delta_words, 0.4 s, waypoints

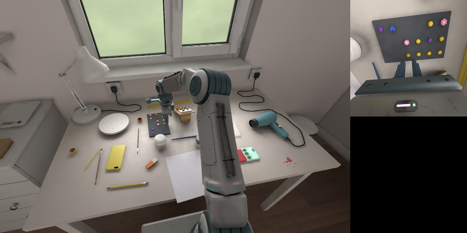R -51 627 660, 0 100 0, -19 0 98, 17. Base. Head -11 42. Camera 1421, 0 67 74, 100 0 0

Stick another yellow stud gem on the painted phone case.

R left 6 down 21 near 2 B500500500
